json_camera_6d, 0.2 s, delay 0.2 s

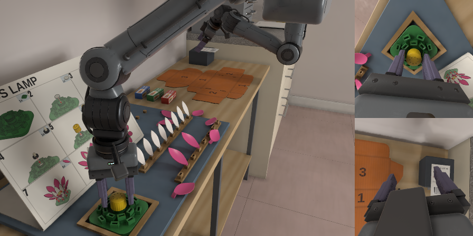R 114 -383 1567, -47 52 71, 19 -72 67, 94. L -128 171 654, 0 89 46, -99 7 -14, 44. Base. Camera 512, 0 -89 -46
{"right": {"position": [0.114, -0.383, 1.567], "rotation": [-0.858, -0.453, -0.240, 0.195, -0.720, 0.666], "gripper": 0.094}, "left": {"position": [-0.128, 0.171, 0.654], "rotation": [0.160, 0.453, -0.877, -0.987, 0.072, -0.143], "gripper": 0.044}, "base": [0.000, 0.000, 0.000]}

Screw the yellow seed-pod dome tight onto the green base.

{"right": {"position": [0.113, -0.383, 1.567], "rotation": [-0.858, -0.453, -0.240, 0.195, -0.721, 0.665], "gripper": 0.094}, "left": {"position": [-0.128, 0.171, 0.654], "rotation": [0.875, 0.221, -0.432, -0.485, 0.399, -0.778], "gripper": 0.044}, "base": [0.000, 0.000, 0.000]}
